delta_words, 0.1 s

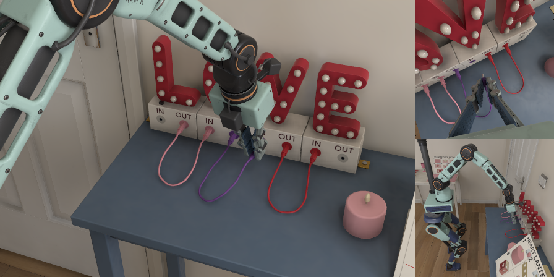R 69 736 891, 17 95 27, 84 0 -54, 11. Camera 817, -2 62 78, 100 3 0

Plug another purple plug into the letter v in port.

R right 1 down 17 away 21 ccw 9 close 11
